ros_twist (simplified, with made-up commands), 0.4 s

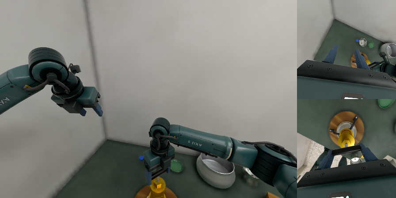R 444 -44 249, -2 0 -100, 52 -86 -1, 79. L 497 203 495, 59 -3 -81, -5 -100 0, 53. Base. Camera 120 -2 677, 95 -1 -33, -1 -100 0

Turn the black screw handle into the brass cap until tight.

right_twist: {linear: {x: 0.001, y: 0.000, z: 0.000}, angular: {x: -0.03, y: 0.01, z: -1.72}}
right_gripper: {position: 0.069}
left_twist: {linear: {x: 0.000, y: 0.000, z: 0.000}, angular: {x: 0.00, y: 0.00, z: 0.00}}
left_gripper: {position: 0.053}
cmd_vel: {linear: {x: 0.000, y: 0.000}, angular: {z: 0.000}}
